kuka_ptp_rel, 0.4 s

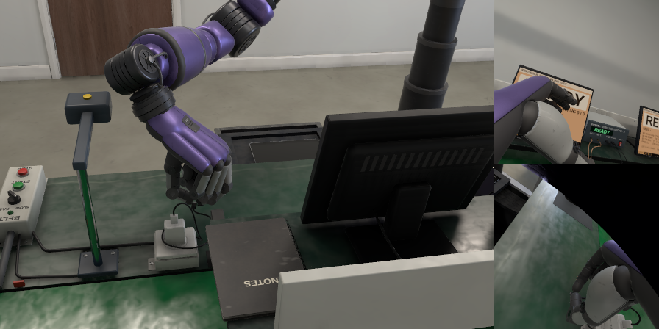R joints 19 46 21 65 -113 99 81, 608 -873 42, 10 -12 -99, 35 93 -8, 0, tips 26 66 196, 31 95 199, 11 79 109, -17 76 98, -39 74 89. L joints -1 18 -18 132 23 -35 53, 659 75 313, 39 -84 -39, -88 -23 -41, 168, tips 26 18 216, 37 -182 218, 7 -183 219, -22 -184 213, -49 -181 180. Torso joints 525. Camera 1531 -939 780, -81 16 -56, 17 98 3

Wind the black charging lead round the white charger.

R: PTP_REL {A1 -8.20, A2 -3.00, A3 5.49, A4 9.93, A5 2.13, A6 0.39, A7 7.28}
L: PTP_REL {A1 -0.01, A2 0.01, A3 -0.02, A4 -0.08, A5 0.01, A6 0.07, A7 -0.02}
